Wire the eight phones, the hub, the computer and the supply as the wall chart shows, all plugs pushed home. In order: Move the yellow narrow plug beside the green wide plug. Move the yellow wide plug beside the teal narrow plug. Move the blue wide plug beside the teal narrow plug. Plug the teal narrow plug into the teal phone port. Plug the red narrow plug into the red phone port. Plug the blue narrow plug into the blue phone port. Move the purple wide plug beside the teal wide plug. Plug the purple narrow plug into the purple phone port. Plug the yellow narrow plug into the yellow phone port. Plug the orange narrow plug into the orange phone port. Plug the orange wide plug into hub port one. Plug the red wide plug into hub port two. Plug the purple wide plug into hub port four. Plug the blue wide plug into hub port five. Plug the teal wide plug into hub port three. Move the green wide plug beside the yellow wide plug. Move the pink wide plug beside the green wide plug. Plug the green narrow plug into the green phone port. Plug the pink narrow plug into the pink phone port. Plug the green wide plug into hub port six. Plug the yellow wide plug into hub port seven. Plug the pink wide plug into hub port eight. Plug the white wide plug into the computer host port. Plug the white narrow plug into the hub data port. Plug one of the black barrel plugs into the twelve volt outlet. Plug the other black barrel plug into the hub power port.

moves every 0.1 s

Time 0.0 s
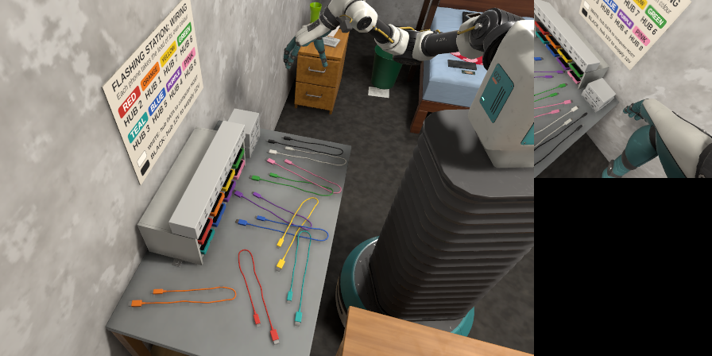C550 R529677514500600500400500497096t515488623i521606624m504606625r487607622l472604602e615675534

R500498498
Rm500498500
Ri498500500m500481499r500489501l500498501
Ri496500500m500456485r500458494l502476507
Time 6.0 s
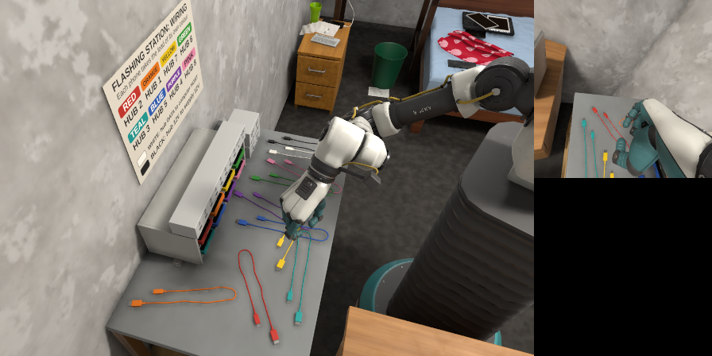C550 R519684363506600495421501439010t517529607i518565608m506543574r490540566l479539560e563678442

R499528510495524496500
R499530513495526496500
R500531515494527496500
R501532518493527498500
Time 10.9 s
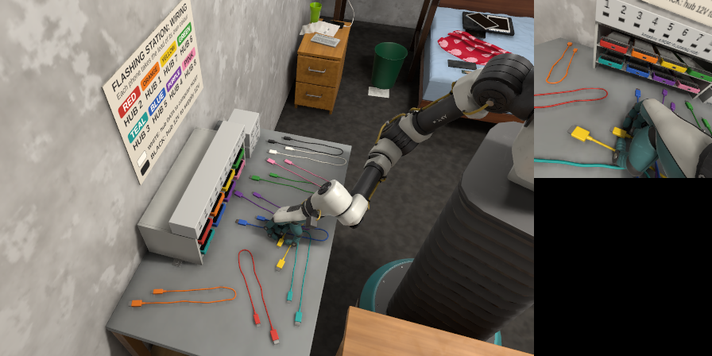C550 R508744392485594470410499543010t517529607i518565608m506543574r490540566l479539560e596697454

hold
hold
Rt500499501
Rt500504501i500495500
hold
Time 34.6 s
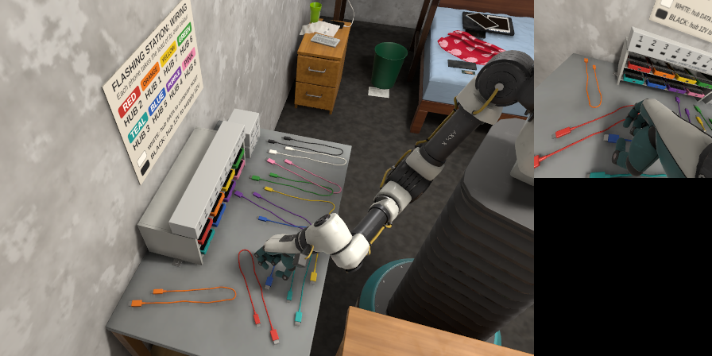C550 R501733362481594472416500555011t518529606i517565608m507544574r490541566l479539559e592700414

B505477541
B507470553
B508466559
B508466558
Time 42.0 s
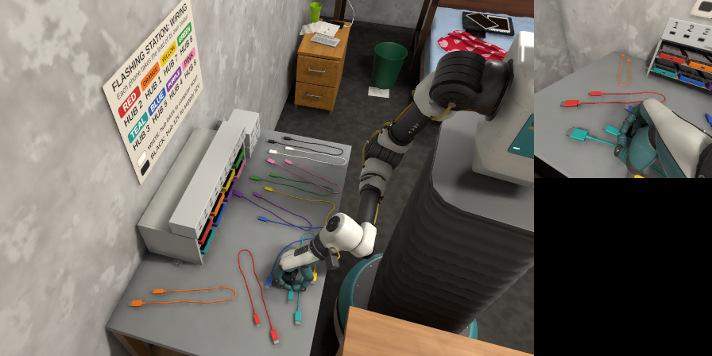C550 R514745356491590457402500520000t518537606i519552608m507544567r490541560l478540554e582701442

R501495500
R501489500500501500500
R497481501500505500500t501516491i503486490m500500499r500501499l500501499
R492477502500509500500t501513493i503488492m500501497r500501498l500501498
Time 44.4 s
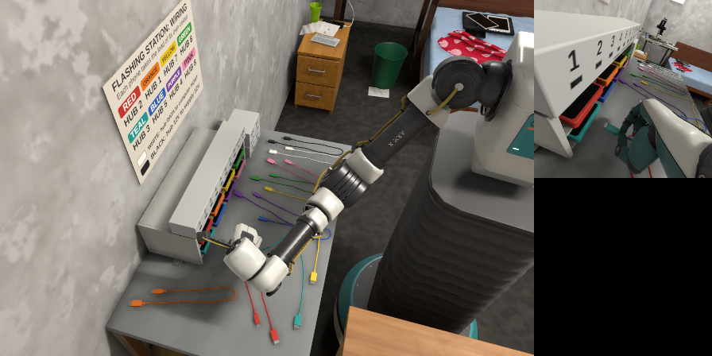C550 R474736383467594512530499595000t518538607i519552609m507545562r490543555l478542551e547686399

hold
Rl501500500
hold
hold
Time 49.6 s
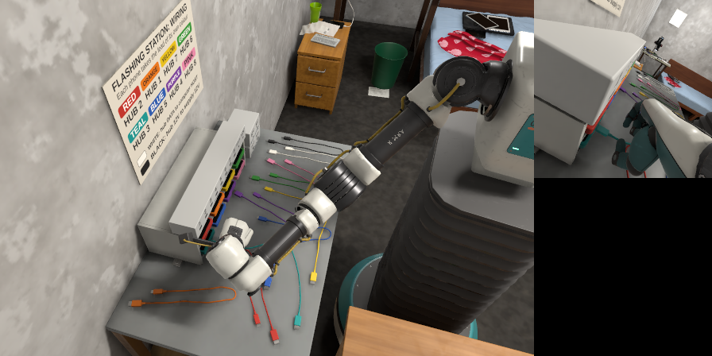C550 R471732385482597517526488596012t517528606i518565608m506543574r490541566l478539559e542679391

R510489495512500497500
R508488493511498497500
R502484485505493499500
R496481479499488501500
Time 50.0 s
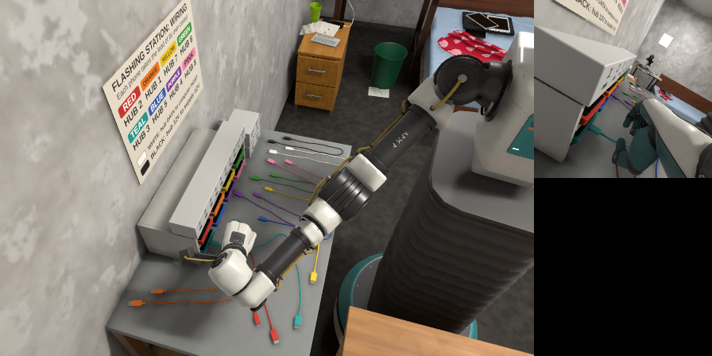C550 R474727381485594531521472594010t517529607i518565608m506543574r490541566l478539559e544675383

R493479476496485502500
R493478475495484502500
R494477476495484502500
R497476477496484503500
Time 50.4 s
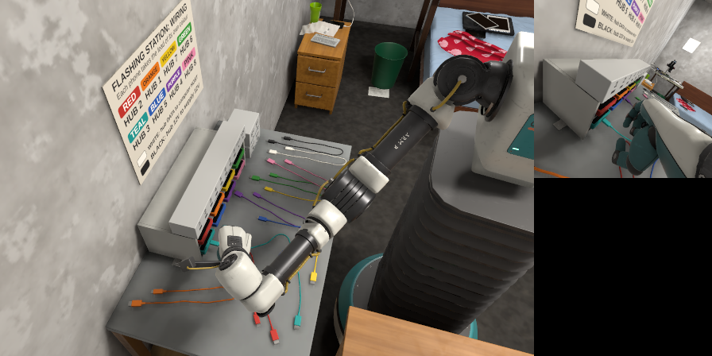C550 R470718370477595520500479598010t517529607i518565608m506543574r490541566l478539559e546678383

R500474477496484503500
R502472478496484503500
R504470479497484503500
R506470481498484504500
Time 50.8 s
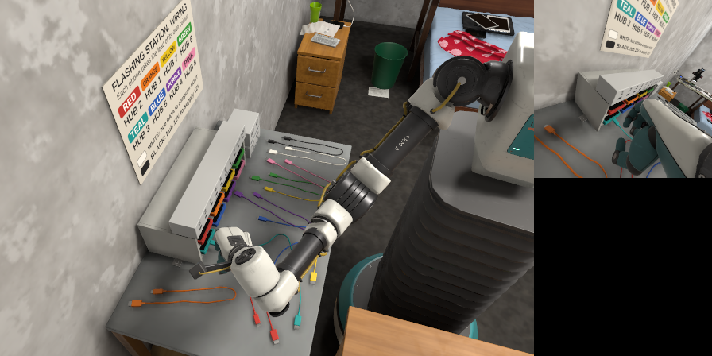C550 R470707360470595509478483596010t517529607i518565608m506543574r490541566l478539559e548681385

R508471484498485504500
R508474487498487504500
R507480491498491503500
R505487494499494502500
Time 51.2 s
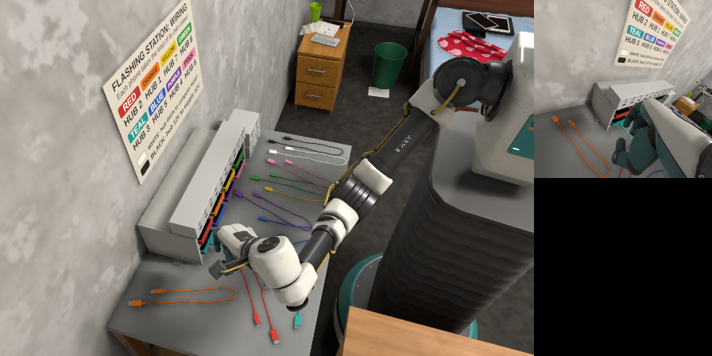C550 R472697354464593501461484591010t517529607i518565608m506543574r490541566l478539559e550684387

R503493497
R502496499500499500500
hold
hold
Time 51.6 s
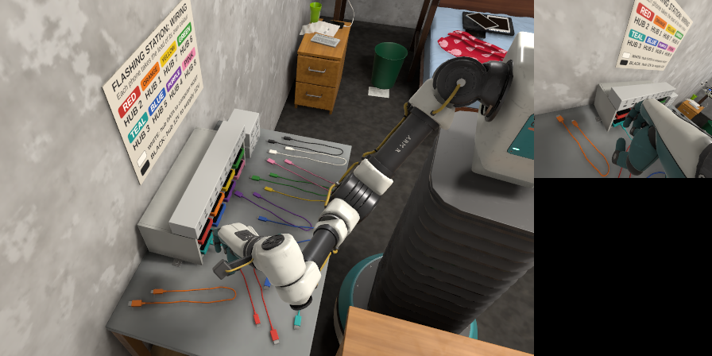C550 R472696353463593499458484590010t517529607i518565608m506543574r490541566l478539559e550684387

hold
R501493501e499494501
R501484501e499485501
R501476500e499477500
R502474500e500475500
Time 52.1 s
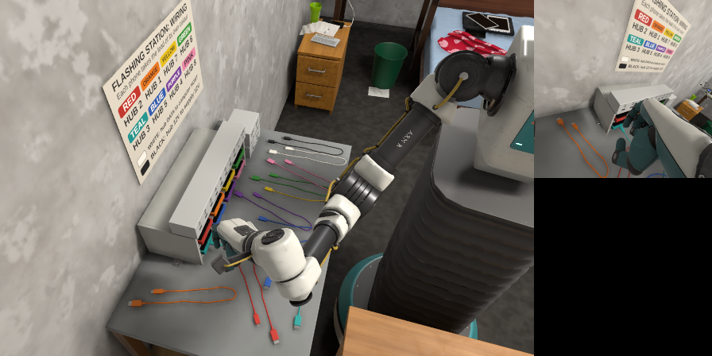C550 R472690353463593499459484590010t517529607i518565608m506543574r490541566l478539559e550679386

R502477500e500476501
R501483501e501479502
R501491501e500488502
hold
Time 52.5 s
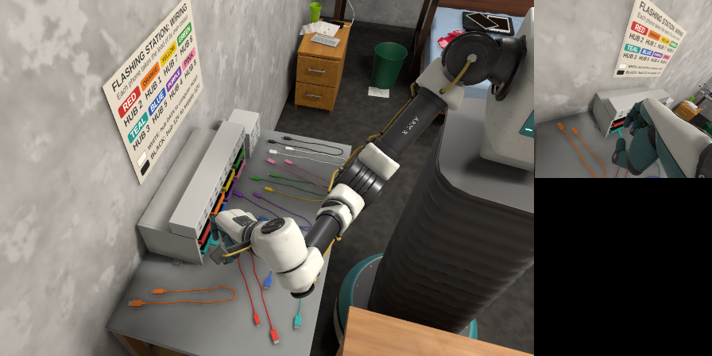C550 R472683353463593499459484590010t517529607i518565608m506543574r490541566l478539559e551670387

hold
hold
hold
hold
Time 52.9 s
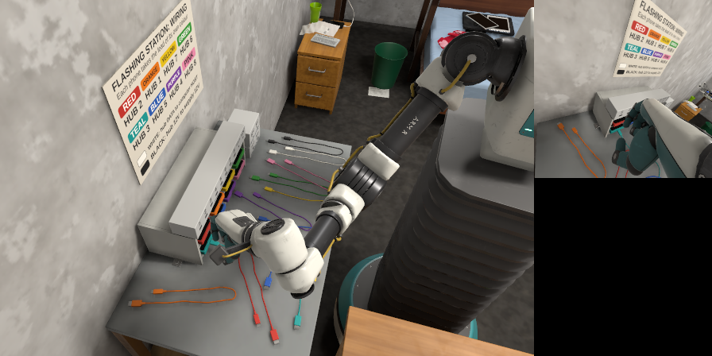C550 R472684353463593499458484590010t517529607i518565608m506543574r490541566l478539559e551671386

B501496492
B503487476
B504480460
B504477455
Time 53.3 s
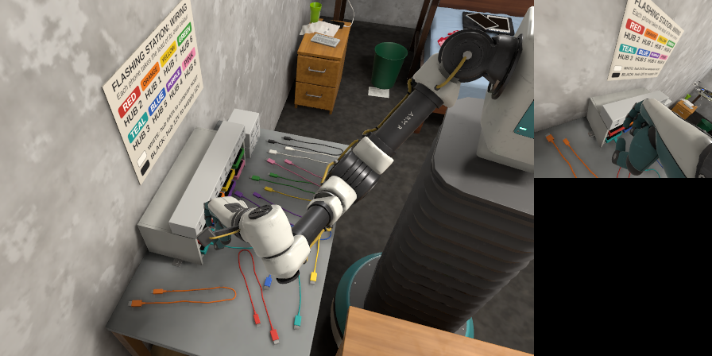C550 R468683361463593501463484591010t517529607i518565608m506543574r490541566l478539559e545671394

B504480461
B502488478
hold
hold
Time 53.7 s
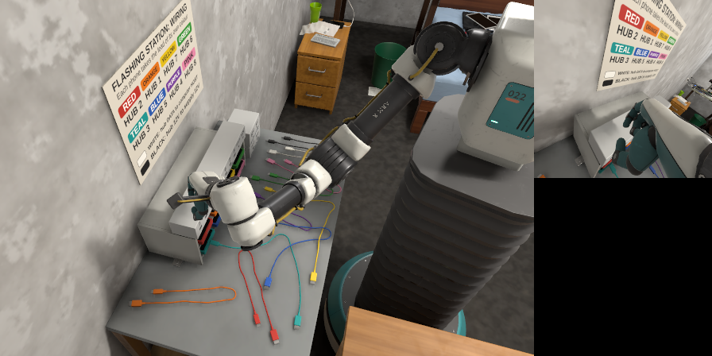C550 R456684381464593504471485595010t517529607i518565608m506544574r490541566l478539559e539671402

hold
hold
hold
hold
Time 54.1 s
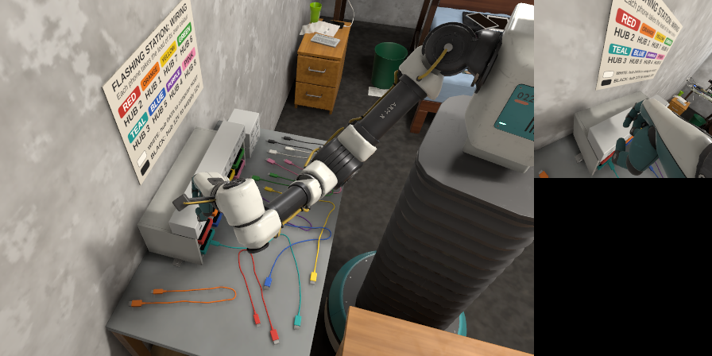C550 R458683379463593505471484594010t517529607i518565608m506544574r490541566l478539559e539671402

hold
hold
hold
hold
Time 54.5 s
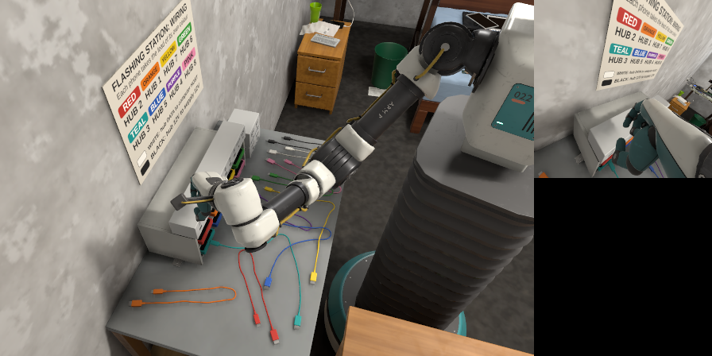C550 R457683380464593505471484595010t517529607i518565608m506544574r490541566l478539559e539671402

R505504497499495500500
R509512493498488500500
R514521488498481501500
R518526485497475501500
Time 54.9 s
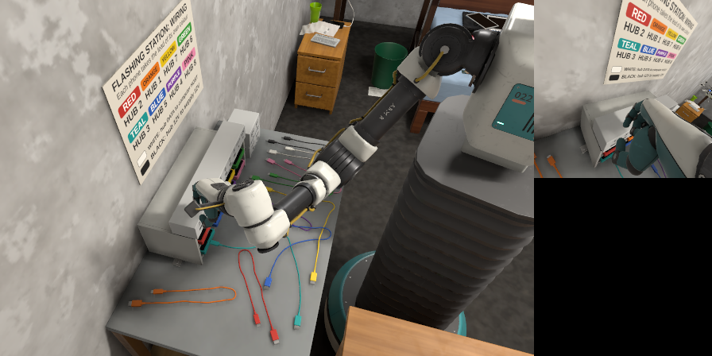C550 R460689376463593497457486589010t517529607i518565608m506544574r490541566l478539559e544676407

R520529483496472500500
R521530482496472500500
R520530481496472500500
R520531481496471499500
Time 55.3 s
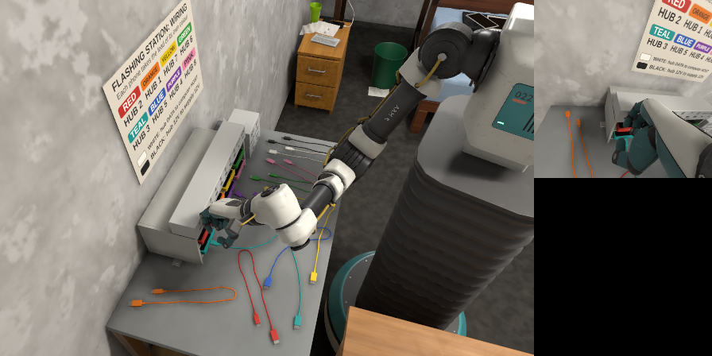C550 R468702368468592478425490565010t517529607i518565608m506544574r490541566l478539559e554685419

R520531481496471499500
R520531481497471499500
R520531481497471498500
R520531480497471498500
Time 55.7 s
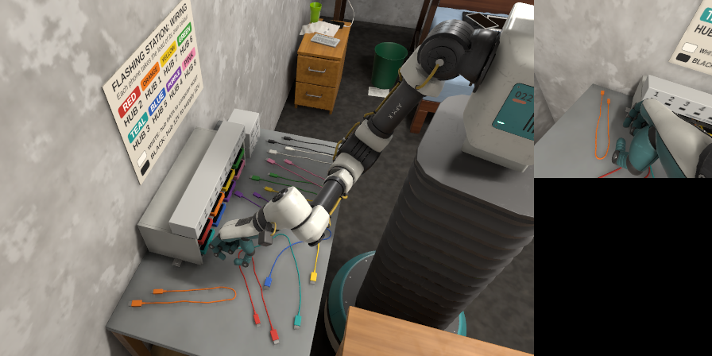C550 R476714360481592465406493534010t517529607i518565608m506544574r490541566l478539559e561688430

R519530481497471498500
R519531481497472497500
R517529482497474497500
R515524484498477497500
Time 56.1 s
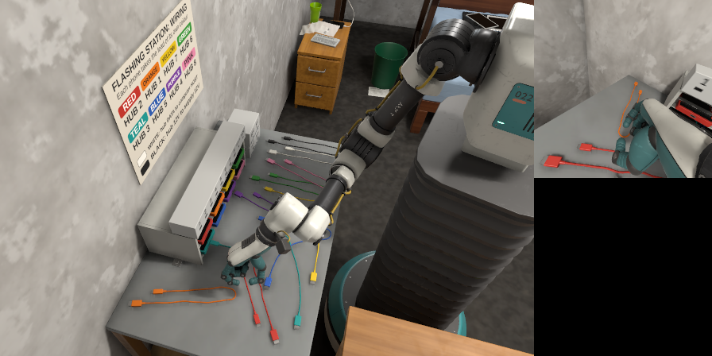C550 R485729351503590457401498489010t517529607i518565608m506544574r490541566l478539559e563689434

R511518488499483498500
R507511492499488499500
R504504495
R502500499500498500500
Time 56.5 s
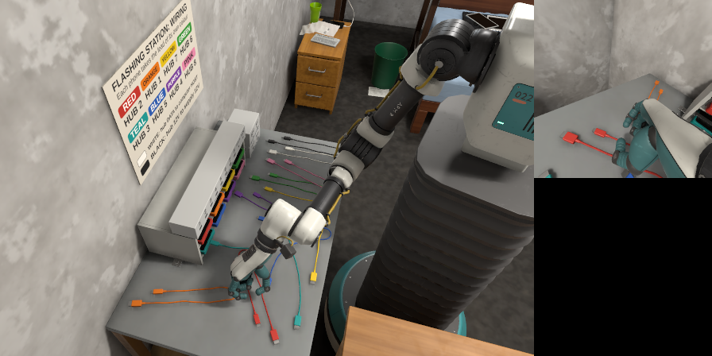C550 R489735347512590458404500471010t517529607i518565608m506544574r490541566l478539559e562689434

hold
hold
hold
R500499499
hold
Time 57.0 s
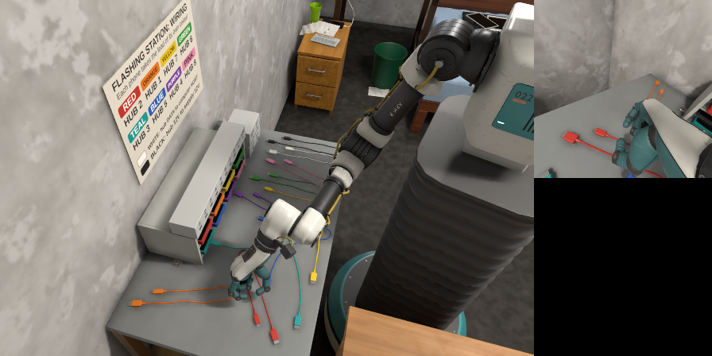C550 R489735347512590458404500471010t517529607i518565608m506544574r490541566l478539559e562689434

hold
hold
R503505494
R504511488
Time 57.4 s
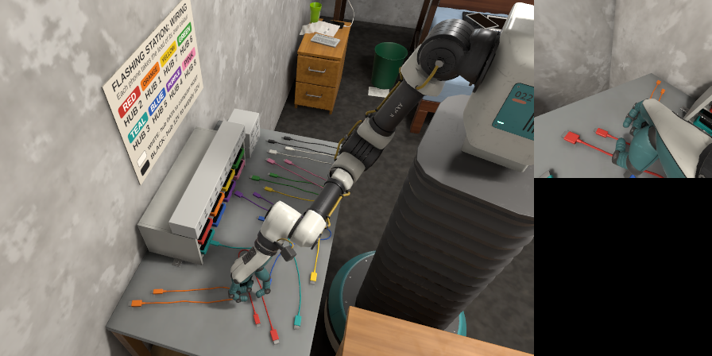C550 R489737346512590458404500471010t517529607i518565608m506544574r490541566l478539559e563689432

R505516485
R504518486500500500500
R503516491
R502511495
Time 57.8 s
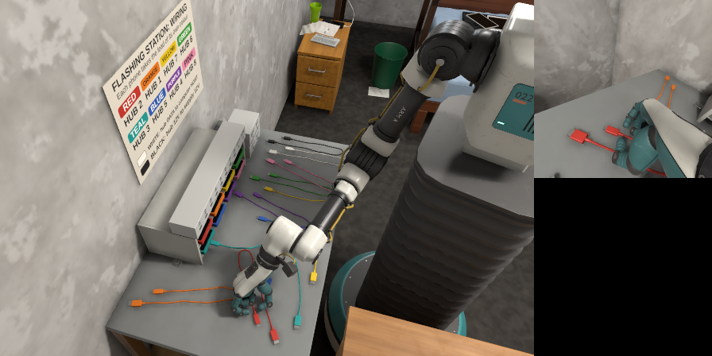C550 R490744341513590458404500471010t517529607i518565608m506544574r490541566l478539559e565690425

R501505499
hold
hold
hold
Rt499503500i500495500
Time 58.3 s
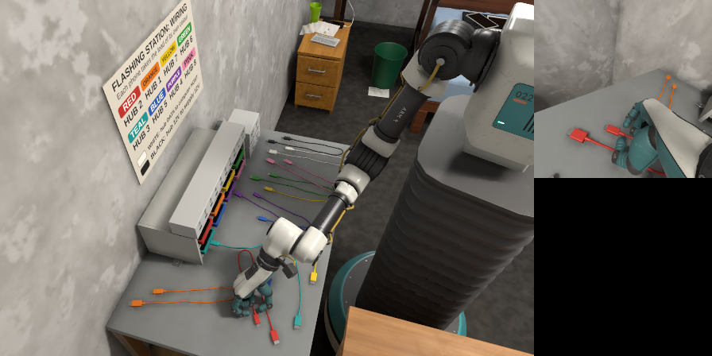C550 R490745341513590458404500471010t518529606i518565608m506544574r490541566l478539559e565690424

hold
Rt500504500i501495500
Ri501495500
Rt500503500i501495500
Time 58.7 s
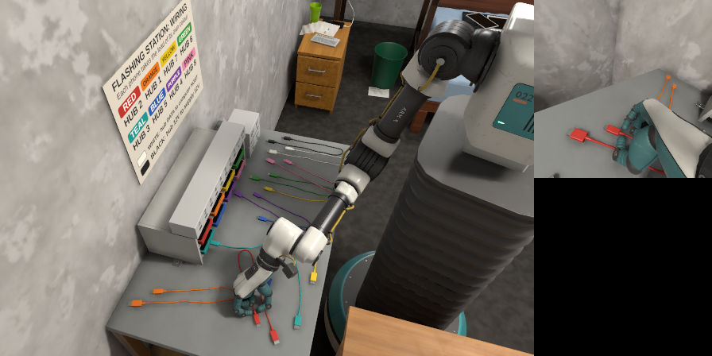C550 R490745341513590458404500471003t518533606i519558608m506544574r490541566l478539559e565690424

Rt499499500i500495500
Rt499497500i500495500
Ri500495500
Ri501495500
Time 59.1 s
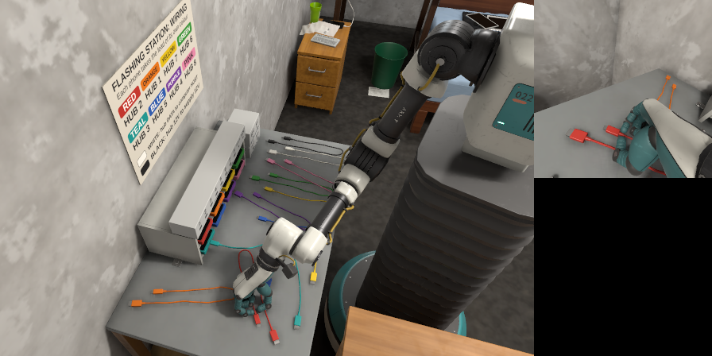C550 R490745341513590458404500471002t518531606i519553608m506543574r490541566l478539559e565690424

Ri501496500
Ri501496499
Rt500507498i501494496m500500499r500500499
Rt501515494i502488491m500500497r500500497l501500497
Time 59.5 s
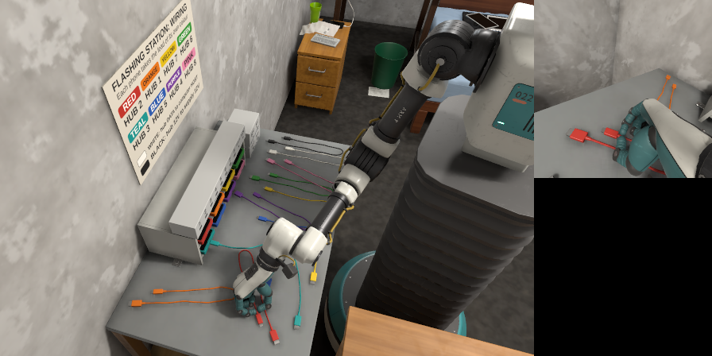C550 R490745341513590458404500471000t518532606i520548607m506544574r490541565l478539559e565690424

Rt502521490i503484487
Rt502520489i504483486m500500497r500500497
Rt502521487i504482484m500500497r500500497l501500498
Ri505481484m500500497l500500498
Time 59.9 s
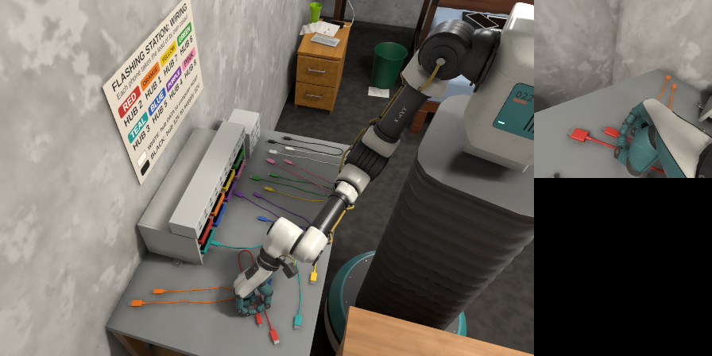C550 R490744341513590458404500471000t518535606i519549608m506544569r490540561l479539555e565690424

Rm500500497r500500497l500500498
Rm500500497l500501498
Rm500500497r500501497l500501498
hold
Ri505481483m500500497l500501498
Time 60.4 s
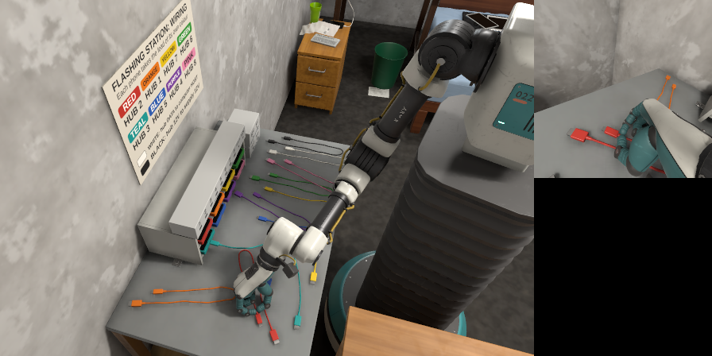C550 R490744341513590458404500471000t518535607i519550608m506544565r490541557l478541552e565690424

Rm500501498r500501499
hold
hold
R501496500m500501499r499501499l500501500
R501490500501501499500
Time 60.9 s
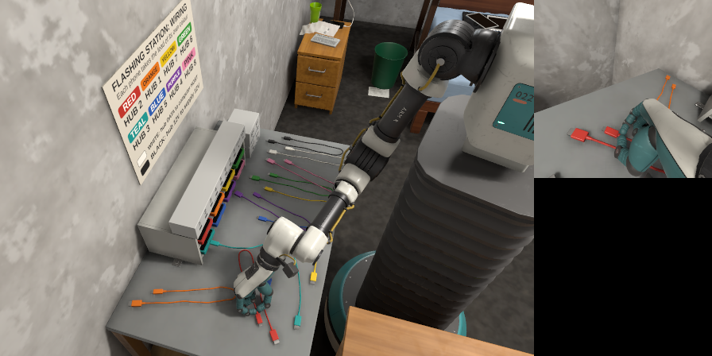C550 R491744341513590458404500471000t518535607i519550608m506545563r490542556l478542551e565690424

R500481500500504500500t502520488i504482485
R499477501500508500500t502515491i504486488m500500499r500501499l500500499
R499481501500514500500t501511494i502489492
R499486501500519500500
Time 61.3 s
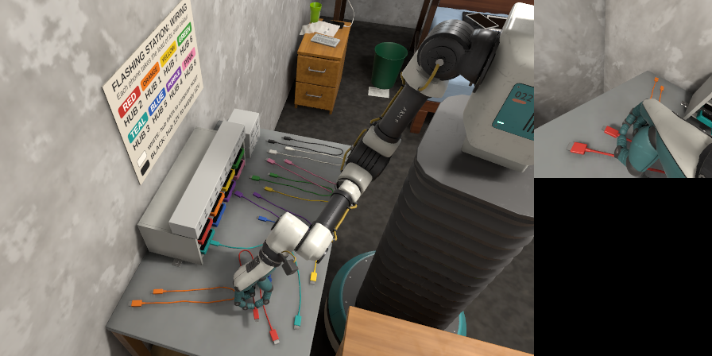C550 R489736341507590456401500486000t518535607i520549608m506545562r490543555l478542550e566690425

R499489501500521500500t501512494i502489492
R499490501500521500500t502514492i503487490m500500501
R499490501501521500500t502516491i503485489l501500501
R498490501501521500500t502518489i504484487
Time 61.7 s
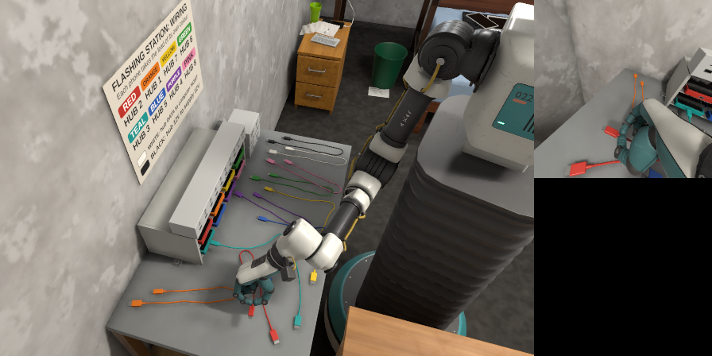C550 R488732342493590457401501517000t518535607i519549608m506545562r490543555l478542551e571691419

R497490504500521501500t502520488i504482485
R496491507500521501500t502519488i504483485
R495492511501521500500t501515491i503487489m500500499l500500499
R494492514501521500500t501512493i502489491
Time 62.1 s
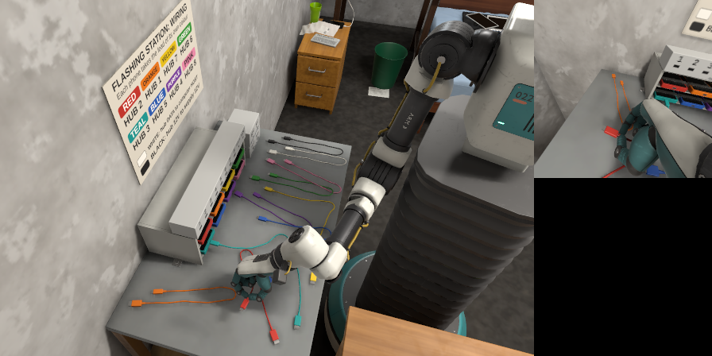C550 R485729346480590461411500546000t518535607i519549608m506545562r490543555l478542550e572691413

R493491515500521500500t501511494i502489492
R493492515500521500500m500500501l500500501
R494492515500521500500t501513493i502488491
R494492515500521500500t501511494i502490492
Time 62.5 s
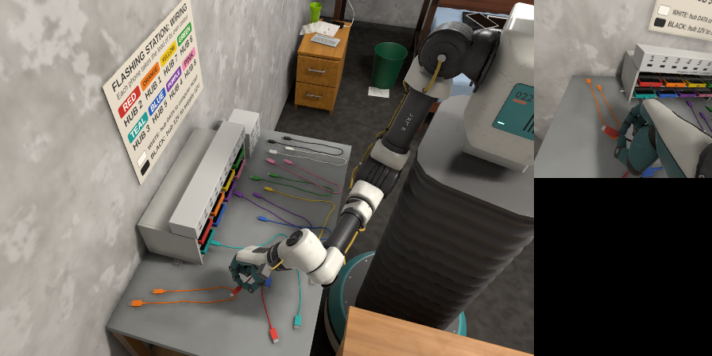C550 R482727352470590467427501568000t518535607i520549609m506545562r490543555l478542551e570689409

R493492516501521500500
R493492516501522500500
R494493519501523499500
R495494523501525499500t501513493i503488491
